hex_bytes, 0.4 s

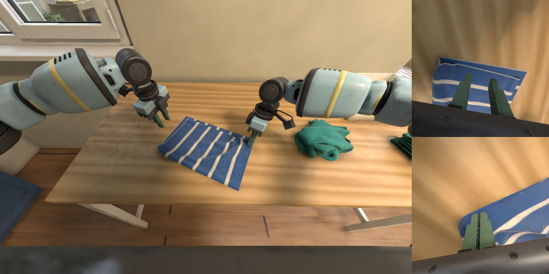R 176 426 328, -13 97 -19, -53 -23 -82, 2. L -159 359 380, 11 99 10, 42 -14 90, 29. Base. Head 0 50. Camera 1249, 0 77 64, 100 0 0

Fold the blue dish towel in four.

8247F17F4800800800FFF711A069348E68578CECA9800800800800800
